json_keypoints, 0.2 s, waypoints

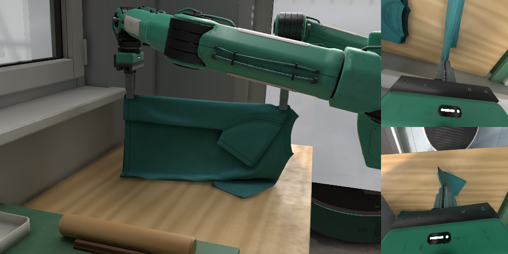R 359 -8 996, -1 0 -100, -34 94 0, 4. L 770 136 996, 0 1 -100, -34 94 1, 3. Base. Camera 45 1070 1219, 47 -84 -26, -87 -50 4
{"right": {"points": [360.3, -8.6, 1116.5, 363.4, -19.5, 996.4, 355.3, 2.8, 996.6]}, "left": {"points": [770.8, 134.7, 1116.4, 766.5, 146.5, 996.5, 774.4, 124.5, 996.3]}, "base": [0.0, 0.0, 0.000]}

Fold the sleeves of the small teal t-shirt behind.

{"right": {"points": [368.0, -28.9, 1092.2, 370.8, -39.1, 972.3, 364.0, -20.3, 972.2]}, "left": {"points": [777.8, 113.7, 1091.8, 774.5, 123.3, 971.8, 781.4, 103.6, 971.9]}, "base": [0.3, 0.7, 0.000]}
